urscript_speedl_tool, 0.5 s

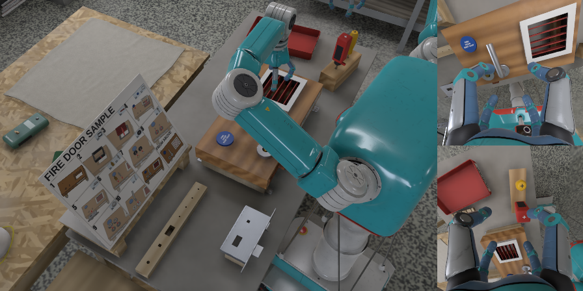R 434 905 1273, 0 100 0, -1 0 -100, 79, tips 0 -48 123, 45 0 123, 0 45 123, -44 0 123. L 155 910 931, 0 100 0, 1 0 100, 74, tips 0 46 124, 42 0 124, 0 -42 124, -42 0 124. Base. Camera 1229, -1 80 60, 100 1 0

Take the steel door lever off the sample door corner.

speedl(in_tool([0.004, 0.013, 0.019, 0.00, -0.01, -0.73]), a=5) # right
rq_move(106) # right
set_thumb([0.000, 0.017, 0.000]) # right
set_index([0.006, 0.000, 0.002]) # right
set_middle([0.000, 0.006, 0.002]) # right
set_ring([-0.006, 0.000, 0.002]) # right
speedl(in_tool([-0.010, -0.028, 0.040, 0.00, 0.00, -0.72]), a=5) # left
rq_move(148) # left
set_thumb([0.000, -0.018, -0.003]) # left
set_index([-0.026, 0.000, -0.005]) # left
set_middle([0.000, 0.026, -0.005]) # left
set_ring([0.026, 0.000, -0.005]) # left
set_base([0.000, 0.000, 0.000])
